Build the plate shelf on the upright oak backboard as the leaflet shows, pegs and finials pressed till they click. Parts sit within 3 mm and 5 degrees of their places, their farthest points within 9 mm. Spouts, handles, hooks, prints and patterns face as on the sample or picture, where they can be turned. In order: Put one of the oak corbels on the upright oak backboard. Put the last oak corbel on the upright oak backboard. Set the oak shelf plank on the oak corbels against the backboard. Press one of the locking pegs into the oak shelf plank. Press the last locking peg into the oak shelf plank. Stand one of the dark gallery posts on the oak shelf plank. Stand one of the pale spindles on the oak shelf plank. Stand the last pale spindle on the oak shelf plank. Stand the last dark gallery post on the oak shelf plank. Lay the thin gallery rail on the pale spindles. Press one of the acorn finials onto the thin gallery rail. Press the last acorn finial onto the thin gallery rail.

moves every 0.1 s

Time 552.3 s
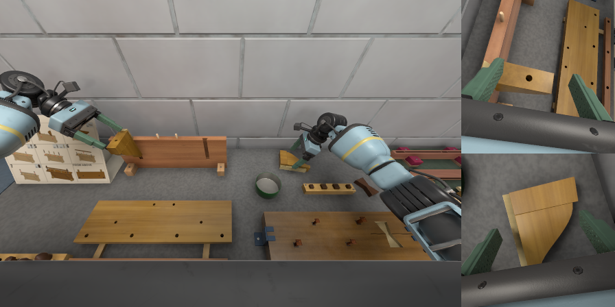C547 R572636364467594507520500598103e603581285 L404587346570571492499490400080e374563275 E500547

L501502515501500500460
L501502515500500500460
L501502515500500500460
L501501515500500500463
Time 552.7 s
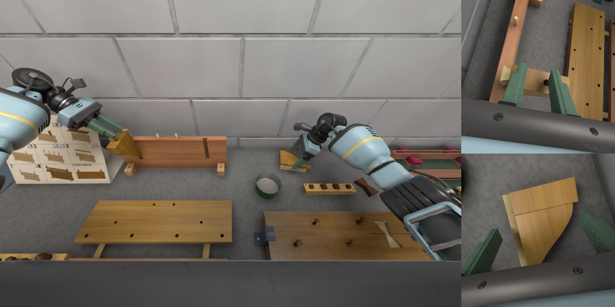C547 R572636364467594507520500598103e603581285 L404588351570571492499491400029e380561281 E500547

L501502515
L501502515
L501503514
L501505509
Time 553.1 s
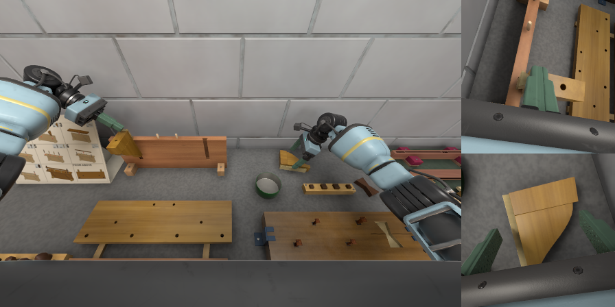C547 R572636364467594507520500598103e603581285 L405588358570571492499491400000e388556289 E500547

L500507503
L499505500
hold
hold
